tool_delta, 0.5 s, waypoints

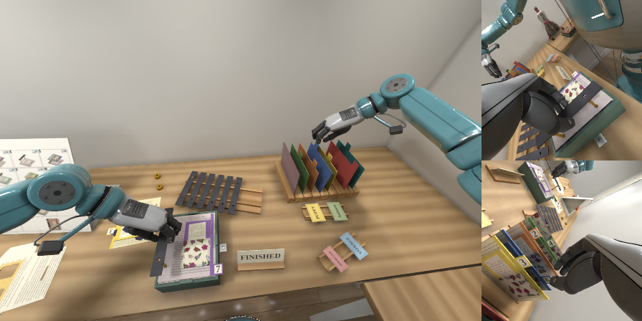R 285 359 481, -12 94 33, -99 -8 -13, 12, tips 15 33 124, 21 60 125, 5 61 125. L -192 426 172, 4 100 0, -100 4 -4, 20, tips 15 -29 124, 21 -65 125, 5 -64 125. Base. Head -7 44. Camera 551, 0 69 72, 100 0 0

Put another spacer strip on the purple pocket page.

R500500500500500500501t500500500i500500500m500500500 L500499504500500500485t500494499i500503500m500503499
